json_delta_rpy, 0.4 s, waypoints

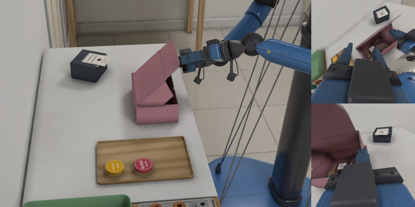R 442 -104 118, 99 -2 -11, -2 -100 -1, 2. L 377 76 237, 85 -33 -42, -52 -69 -51, 62. Base. Camera 665 1464 1072, -10 -81 -58, -99 12 2

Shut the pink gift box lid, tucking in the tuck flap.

{"right": {"position": {"x": 0.3, "y": 0.1, "z": 0.2}, "rotation": {"roll": 0.1, "pitch": -0.2, "yaw": -0.1}, "grip": 0.00}, "left": {"position": {"x": 40.4, "y": -47.7, "z": 29.5}, "rotation": {"roll": 19.0, "pitch": 9.6, "yaw": -15.7}}}
